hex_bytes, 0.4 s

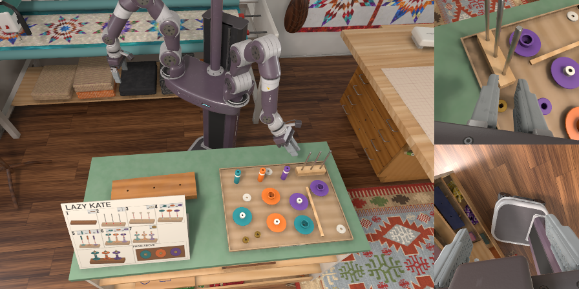R -480 990 1185, 0 100 0, 13 0 99, 94. L 374 1025 728, 62 71 -32, -46 0 -89, 22. Base. Camera 2021, 2 80 59, 100 -2 0

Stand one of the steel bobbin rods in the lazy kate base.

7FA7FA7FD8008008000008D080AA00800800800C43800800800
